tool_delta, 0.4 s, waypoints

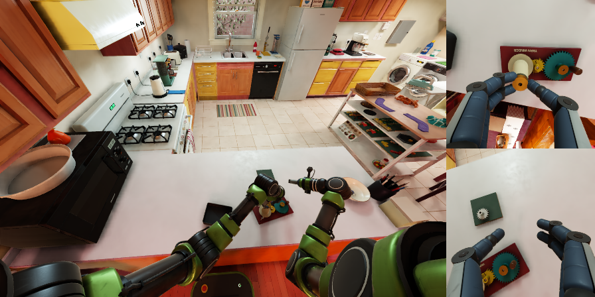R 428 738 446, 7 82 57, 99 2 -15, 54, tips 0 -36 146, 12 35 147, -12 35 147. L 247 768 334, -1 100 0, 97 1 23, 15, tips 0 18 144, 12 -15 146, -12 -14 146. Base. Camera 1808, 1 72 69, 100 -1 0

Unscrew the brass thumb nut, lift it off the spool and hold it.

R500500500500500500501t500500500i500500500m500500500 L500500499499500467486t500486494i500510496m500509497 B500500500
